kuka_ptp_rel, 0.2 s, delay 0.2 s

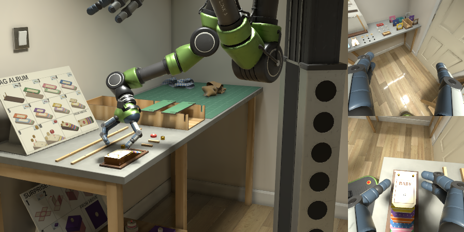R joints 9 9 61 39 -101 -8, 490 -130 71, 33 57 -75, 92 -38 11, 61, tips 0 -40 138, 12 38 139, -12 38 139. L joints 43 3 142 57 -98 82, 490 419 523, 76 31 -57, 38 -92 1, 126, tips 0 75 145, 12 -74 147, -12 -74 147. Torso joints 824. Base. Camera 447 1435 547, -9 -97 -24, -100 10 0

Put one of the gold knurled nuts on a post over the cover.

R: PTP_REL {A1 0.02, A2 -0.02, A3 0.25, A4 0.04, A5 -0.20, A6 0.15}
R: GRIP(60.4)
